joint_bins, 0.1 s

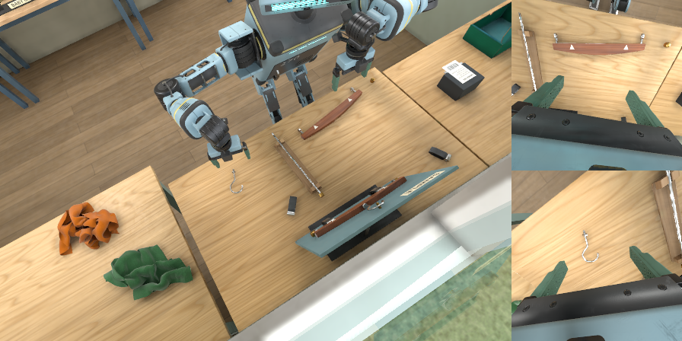R joints 139 82 -93 102 -80 100 36, 442 -478 139, 3 8 -100, 24 97 9, 110. L joints 151 15 -88 92 120 -98 80, 432 13 266, 0 0 -100, 0 100 0, 110. Torso joints 357. Base. Camera 976 -520 1074, -43 9 -90, 44 89 -12

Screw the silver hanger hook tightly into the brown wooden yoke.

128 127 128 127 125 132 129 255 128 128 128 128 128 128 128 255 128 128 128 128
